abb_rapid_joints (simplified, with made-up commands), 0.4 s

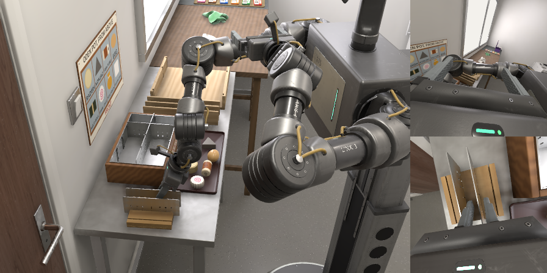R joints 87 0 -120 84 -63 -25 8, 590 -66 67, 43 -10 -90, -23 -97 0, 24. L joints 99 31 -56 143 -37 -17 -52, 323 -52 595, 9 -99 -7, -100 -9 -2, 110. Torso joints 846. Base. Camera 633 1022 1068, -13 -80 -58, -99 16 1
T_ROB_R: MoveAbsJ [87.4,0.4,-120.2,83.8,-63.4,-25.5,8.1], v10, fine, tool0;
T_ROB_R: g_MoveTo 23.9;
T_ROB_L: MoveAbsJ [99.1,30.7,-56.0,143.2,-36.6,-17.1,-52.1], v10, fine, tool0;
T_ROB_L: g_MoveTo 110.0;
Set_torso [845.9];
Set_base [0.0,0.0,0.0];

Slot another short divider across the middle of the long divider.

T_ROB_R: MoveAbsJ [85.0,0.0,-121.2,81.4,-61.2,-26.7,6.4], v60, fine, tool0;
T_ROB_L: MoveAbsJ [99.0,30.7,-56.0,143.2,-36.6,-17.1,-52.2], v10, fine, tool0;
Set_base [0.1,0.0,0.0];
